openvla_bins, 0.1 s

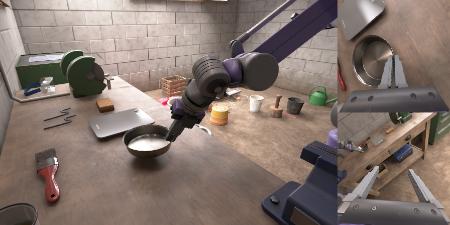R 504 -299 939, -84 54 6, 7 0 100, 80. L 7 74 601, -36 65 67, 93 20 30, 5. Camera 363, -1 -91 -42

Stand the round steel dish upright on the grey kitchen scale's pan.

128 128 128 128 128 128 255 120 114 133 128 122 125 0
